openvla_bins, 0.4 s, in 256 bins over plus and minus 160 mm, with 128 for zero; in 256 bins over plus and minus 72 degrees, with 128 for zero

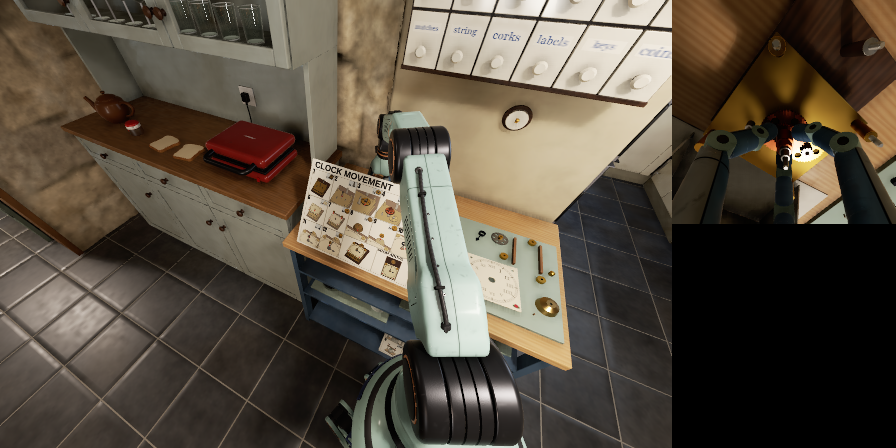R 170 -139 971, 1 65 76, 93 28 -25, 19, tips 0 -16 146, 14 10 146, -16 10 147. Base. Camera 1529, 0 -66 -75

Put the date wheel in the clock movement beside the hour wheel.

128 125 124 128 128 128 45 128 127 128 129 128 128 128 128 128 128 128 128
